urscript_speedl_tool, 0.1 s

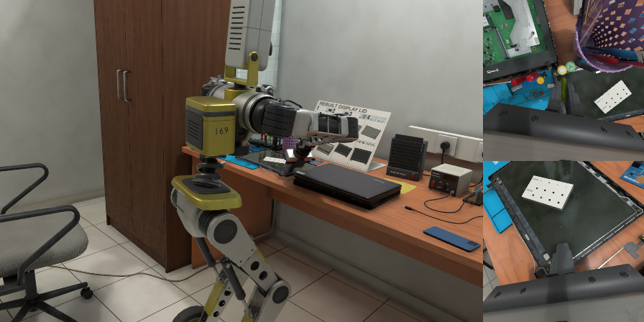R 241 548 1727, -20 77 61, 95 1 30, 0. L 163 453 2036, 14 99 5, 29 0 -96, 10. Base. Camera 1320, 1 29 96, 100 -4 0

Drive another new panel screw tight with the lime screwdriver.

speedl(in_tool([0.000, 0.000, 0.000, 0.00, 0.00, 0.00]), a=5) # right
rq_move(255) # right
speedl(in_tool([0.001, 0.000, -0.010, 0.00, 0.00, 0.00]), a=5) # left
rq_move(255) # left
set_base([0.000, 0.000, 0.00])
